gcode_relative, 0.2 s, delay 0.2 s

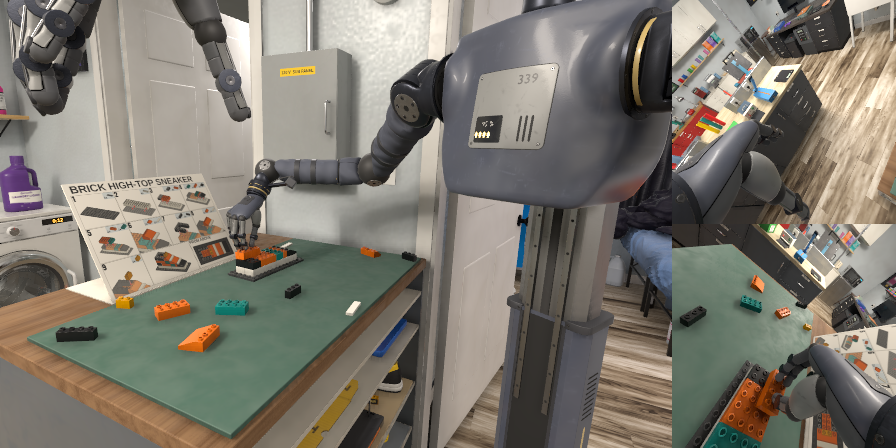R 296 -636 93, 1 0 -100, 90 44 1, 15, tips 15 31 124, 23 62 125, 6 61 124, -10 40 66, -21 39 60. L 606 54 398, 0 0 -100, -100 0 0, 96, tips 15 12 123, 21 -106 124, 4 -106 125, -13 -107 122, -28 -104 102. Base. Camera 651 352 371, -54 -82 -21, -84 54 2

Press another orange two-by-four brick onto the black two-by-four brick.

T1 G91 G1 X0.0 Y0.1 Z-5.4 A0.0 B0.0 C0.0 S17.2
T1 M100 (index) 0.8 1.3 0.5
T1 M100 (middle) -0.2 1.3 0.8
T2 G91 G1 X-0.1 Y0.3 Z0.0
